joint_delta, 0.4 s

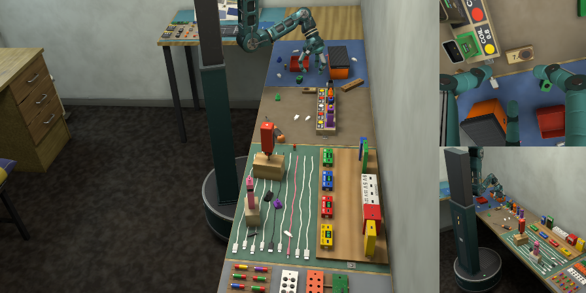R joints -16 -11 119 -40 -94 -113, 337 -2 119, 1 -3 -100, -52 86 -2, 65, tips 0 -41 153, 35 20 153, -36 21 153. Torso joints 811. Base. Camera -112 -1834 1148, -1 79 -61, 99 -7 -10

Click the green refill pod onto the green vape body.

R305515420490376753501t500500500i500501500m500500500 B500500500
